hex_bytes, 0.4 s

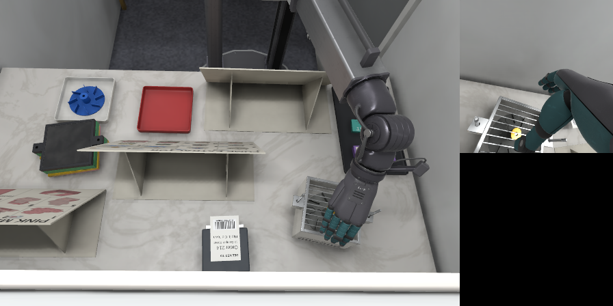R 287 696 147, 12 99 -2, -43 4 -90, 93, tips 15 -15 119, 21 109 116, 4 110 120, -12 111 117, -28 106 95. Base. Camera 902, 2 92 40, 100 -3 0

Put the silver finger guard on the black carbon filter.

A27740B187EF7F787E000800800800800800800800800800800800800800800800800800800
